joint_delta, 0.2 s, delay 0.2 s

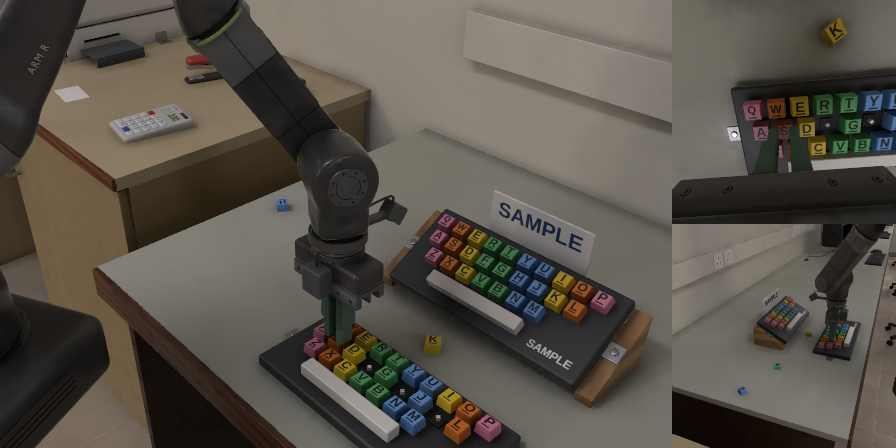R joints 52 47 98 0 34 -25, 285 -392 53, 0 0 -100, -45 -90 0, 12. Torso joints 452. Base. Camera -381 -640 654, 79 30 -53, 35 -94 0

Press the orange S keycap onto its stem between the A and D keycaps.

R500503499500498500495
